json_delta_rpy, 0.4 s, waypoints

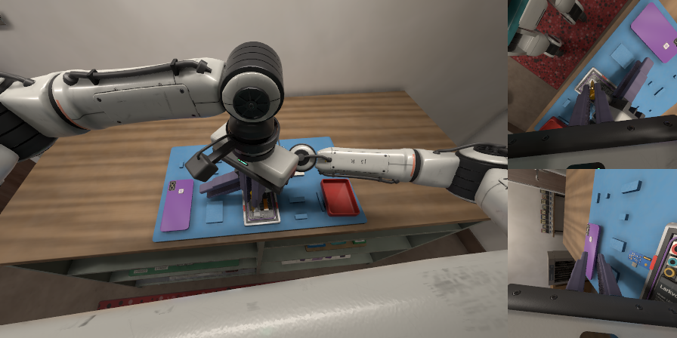R 408 78 55, 4 90 -43, -2 -43 -90, 20. L 329 -32 138, 0 0 -100, 69 73 1, 10. Base. Head -8 54. Camera 142 -10 507, 58 -8 -81, -13 -99 0

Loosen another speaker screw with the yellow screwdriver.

{"right": {"position": {"x": -0.3, "y": 0.3, "z": 0.4}, "rotation": {"roll": -0.1, "pitch": 0.0, "yaw": 0.0}}, "left": {"position": {"x": 0.0, "y": 1.0, "z": -4.0}, "rotation": {"roll": 0.1, "pitch": 0.0, "yaw": -30.3}, "grip": 0.00}, "head": {"pan": -0.8, "tilt": -0.6}}
